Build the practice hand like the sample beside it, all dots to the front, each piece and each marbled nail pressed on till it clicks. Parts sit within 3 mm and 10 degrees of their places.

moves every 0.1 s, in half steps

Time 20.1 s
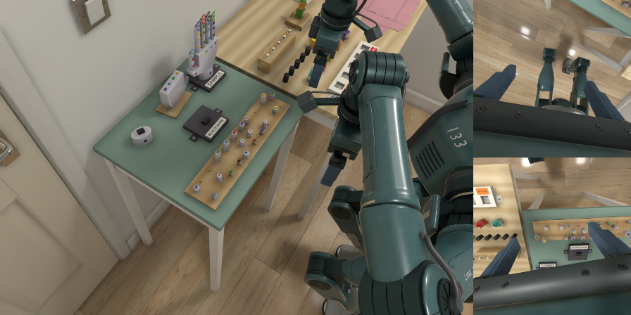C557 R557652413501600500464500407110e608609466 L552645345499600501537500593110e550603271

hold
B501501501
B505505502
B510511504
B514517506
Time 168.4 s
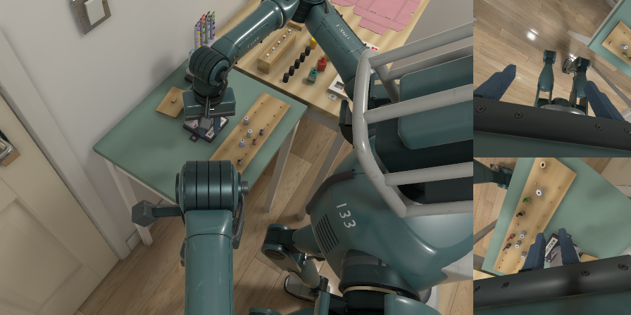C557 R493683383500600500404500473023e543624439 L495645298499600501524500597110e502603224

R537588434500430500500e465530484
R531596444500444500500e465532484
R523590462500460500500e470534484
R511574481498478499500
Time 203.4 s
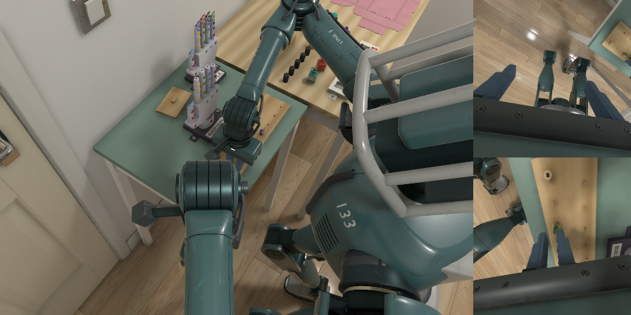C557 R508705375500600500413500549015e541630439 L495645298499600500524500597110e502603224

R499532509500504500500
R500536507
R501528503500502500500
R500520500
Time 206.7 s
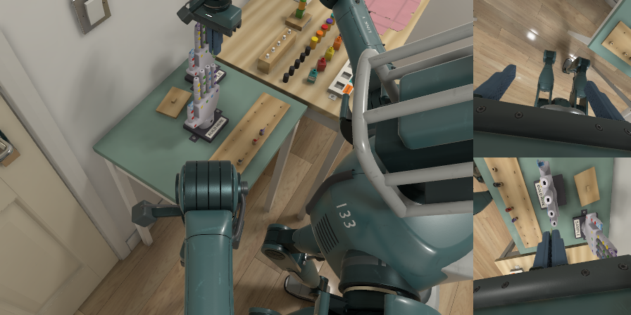C557 R494656427500600500415500553003e563620447 L495645298499600501524500597110e502603224

hold
R500504500
hold
hold
R501510498
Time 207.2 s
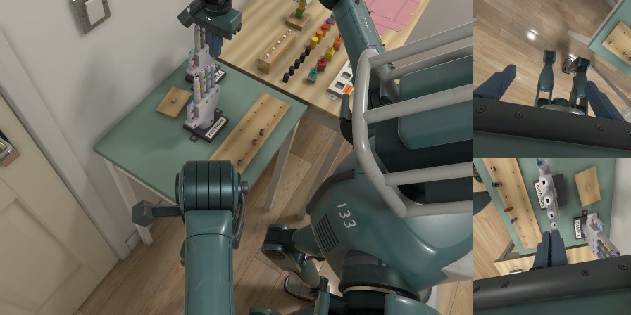C557 R494657427500600500415500553003e564621447 L495645298499600501524500597110e502603224

R501522498
R501528498
R500526500
R500518500
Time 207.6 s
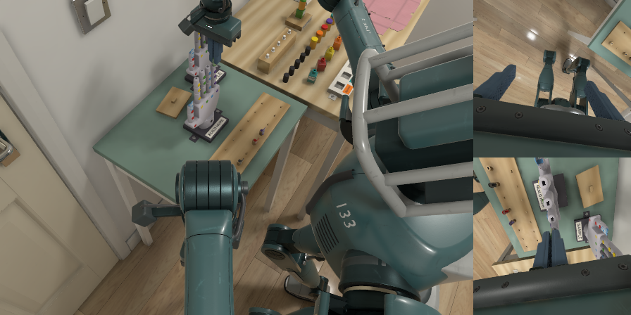C557 R494663427500600500415500553003e564623448 L495645298499600500524500597110e502603224

R500514500
R500512500
R500512500
R500512500
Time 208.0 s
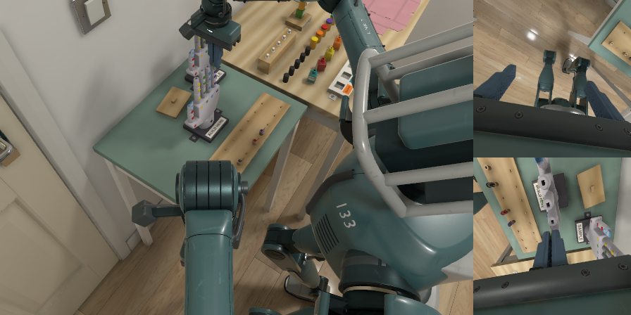C557 R494665427500600500415500553003e564624448 L495645298499600501524500597110e502603224

R500512500
R500516500
R500520500
hold
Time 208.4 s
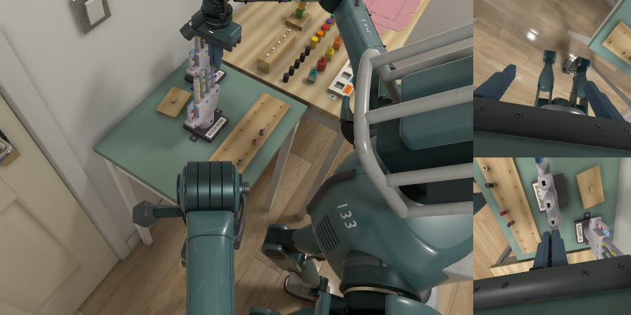C557 R494665427499600500415499553003e565624448 L495645298499600501524500597110e502603225

hold
R500512500499500497500
R500506500
R500498500
R500492500
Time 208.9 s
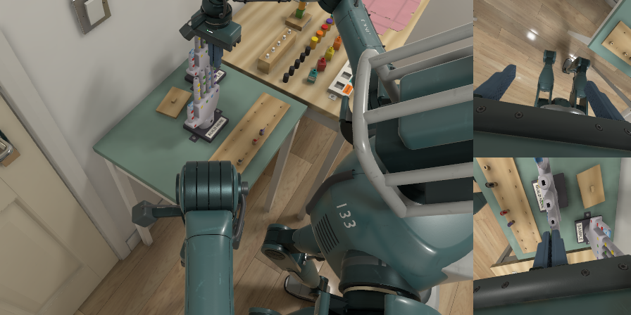C557 R494665427500600500415500553003e564624448 L495645298499600501524500597110e502603224

hold
hold
hold
R498492499502500501512
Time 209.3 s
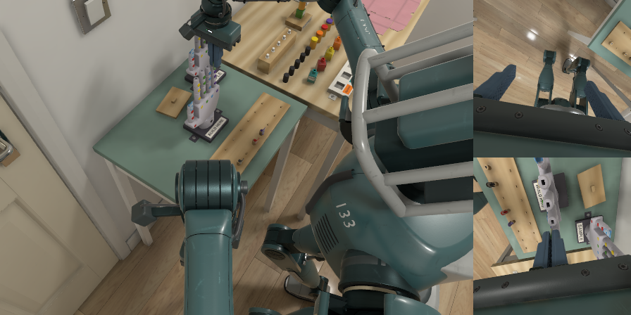C557 R494665427500600500415500553003e564624448 L495645298499600500524500597110e502603224

hold
R500496500500500500500
R502502501
R502494501
